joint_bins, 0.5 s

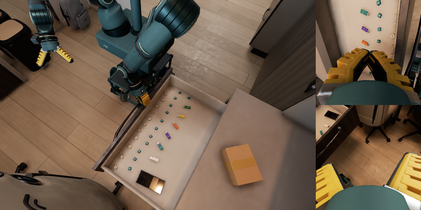R joints 9 16 5 139 112 18 16, 472 -118 359, 52 52 -67, 70 -71 0, 87. L joints 23 33 20 147 77 -63 78, 356 290 241, 13 53 -84, -22 -81 -55, 0. Torso joints 13. Camera 639 516 974, -37 -20 -90, -54 84 4

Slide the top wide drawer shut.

128 129 128 127 127 128 129 255 89 200 130 112 120 100 178 0 128
